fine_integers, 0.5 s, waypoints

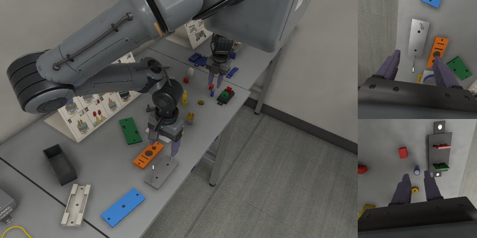R 190 -311 75, 0 0 -100, -100 -9 0, 30. L 129 183 148, 0 0 -100, 100 2 0, 70. Base. Camera -190 706 858, 34 -64 -69, -84 -54 8
19022,-31134,7521,23173,-21174,-62,2984,12936,18327,14833,-22036,-22375,-61,7000,0,0,0

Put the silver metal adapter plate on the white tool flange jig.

19038,-31112,7557,23172,-21187,-58,2984,12986,18273,1420,-22060,-22397,85,7000,9,1,0
